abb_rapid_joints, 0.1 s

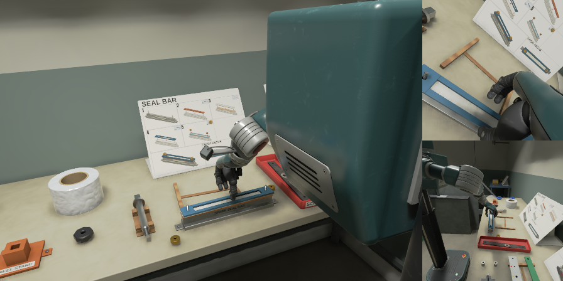R joints 83 20 -117 113 33 -74 108, 461 43 81, -1 0 -100, 100 6 -1, 46, tips 15 16 125, 24 77 125, 6 77 125, -10 41 66, -22 39 59. Torso joints 765. Camera -214 289 526, 89 -27 -37, -31 -95 -5
MoveAbsJ [82.6,20.1,-117.0,112.8,32.8,-74.0,108.1], vmax, fine, tool0;
g_MoveTo 46.3;
Set_thumb [14.7,16.0,124.5];
Set_index [23.6,77.2,125.2];
Set_middle [6.1,77.4,125.4];
Set_ring [-9.7,40.6,65.6];
Set_little [-21.7,39.5,58.9];
Set_torso [764.7];

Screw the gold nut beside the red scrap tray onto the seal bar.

g_MoveTo 52.7;
Set_thumb [14.7,5.0,125.5];
Set_index [20.6,90.3,126.7];
Set_middle [5.6,61.9,115.0];
Set_ring [-9.7,40.6,65.3];
Set_little [-21.2,39.5,59.4];
